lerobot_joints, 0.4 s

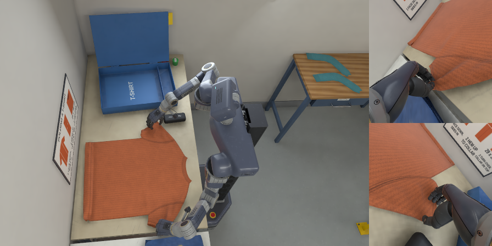R joints 104 74 -124 118 59 -32 -2, 341 -293 819, 0 0 -100, 90 43 0, 47, tips 15 16 124, 21 78 125, 4 78 125, -13 78 122, -28 81 109. L joints 85 9 -32 112 43 -105 -61, 331 374 853, 0 0 -100, -91 41 0, 0, tips 16 -47 121, 21 -59 126, 4 -55 125, -13 -50 122, -27 -53 109. Torso joints 573. Base. Camera 416 716 2462, -14 -52 -84, -99 10 10
{"right_j1.pos": 104.4, "right_j2.pos": 74.0, "right_j3.pos": -124.4, "right_j4.pos": 118.0, "right_j5.pos": 59.0, "right_j6.pos": -32.5, "right_j7.pos": -1.7, "right_grip.pos": 48, "right_thumb_x.pos": 14.7, "right_thumb_y.pos": 16.4, "right_thumb_z.pos": 124.3, "right_index_x.pos": 21.2, "right_index_y.pos": 77.8, "right_index_z.pos": 125.2, "right_middle_x.pos": 3.9, "right_middle_y.pos": 78.0, "right_middle_z.pos": 125.3, "right_ring_x.pos": -12.6, "right_ring_y.pos": 78.0, "right_ring_z.pos": 121.5, "right_little_x.pos": -27.6, "right_little_y.pos": 80.5, "right_little_z.pos": 109.4, "left_j1.pos": 84.8, "left_j2.pos": 9.1, "left_j3.pos": -31.6, "left_j4.pos": 112.0, "left_j5.pos": 42.6, "left_j6.pos": -105.1, "left_j7.pos": -60.5, "left_grip.pos": 0, "left_thumb_x.pos": 15.8, "left_thumb_y.pos": -46.9, "left_thumb_z.pos": 121.4, "left_index_x.pos": 20.6, "left_index_y.pos": -59.4, "left_index_z.pos": 126.0, "left_middle_x.pos": 3.9, "left_middle_y.pos": -55.3, "left_middle_z.pos": 124.7, "left_ring_x.pos": -12.7, "left_ring_y.pos": -50.2, "left_ring_z.pos": 121.6, "left_little_x.pos": -27.3, "left_little_y.pos": -52.8, "left_little_z.pos": 108.8, "t1.pos": 572.6, "forward.pos": 0.0, "left.pos": 0.0, "turn_left.pos": 0.0}

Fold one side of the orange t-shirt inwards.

{"right_j1.pos": 102.7, "right_j2.pos": 75.7, "right_j3.pos": -126.3, "right_j4.pos": 117.2, "right_j5.pos": 57.7, "right_j6.pos": -29.6, "right_j7.pos": 0.9, "right_grip.pos": 49, "right_thumb_x.pos": 14.8, "right_thumb_y.pos": 16.1, "right_thumb_z.pos": 124.3, "right_index_x.pos": 21.2, "right_index_y.pos": 78.0, "right_index_z.pos": 125.1, "right_middle_x.pos": 3.9, "right_middle_y.pos": 78.1, "right_middle_z.pos": 125.2, "right_ring_x.pos": -12.5, "right_ring_y.pos": 78.2, "right_ring_z.pos": 121.6, "right_little_x.pos": -27.6, "right_little_y.pos": 80.7, "right_little_z.pos": 109.4, "left_j1.pos": 84.8, "left_j2.pos": 9.1, "left_j3.pos": -31.6, "left_j4.pos": 111.9, "left_j5.pos": 42.5, "left_j6.pos": -105.0, "left_j7.pos": -60.6, "left_grip.pos": 0, "left_thumb_x.pos": 18.2, "left_thumb_y.pos": -67.2, "left_thumb_z.pos": 111.1, "left_index_x.pos": 20.0, "left_index_y.pos": -40.7, "left_index_z.pos": 118.5, "left_middle_x.pos": 4.8, "left_middle_y.pos": -48.3, "left_middle_z.pos": 121.3, "left_ring_x.pos": -12.7, "left_ring_y.pos": -50.1, "left_ring_z.pos": 121.7, "left_little_x.pos": -27.2, "left_little_y.pos": -52.8, "left_little_z.pos": 108.8, "t1.pos": 573.2, "forward.pos": -0.2, "left.pos": 0.0, "turn_left.pos": 0.0}
